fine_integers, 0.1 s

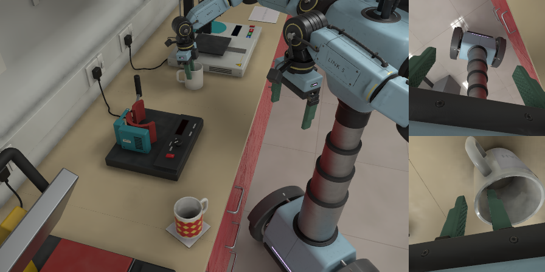R 307 -589 931, -10 11 -99, -72 -69 0, 30. L 370 91 1229, 0 0 -100, 0 -100 0, 110. Camera 899 634 1795, -35 -66 -67, -88 47 0
30688,-58923,93088,-28294,12042,2028,2984,37047,9109,122923,31415,17,-4,11000

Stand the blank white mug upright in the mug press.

30595,-58875,91888,-28301,12044,1990,2984,37048,9119,122922,31415,18,-5,11000
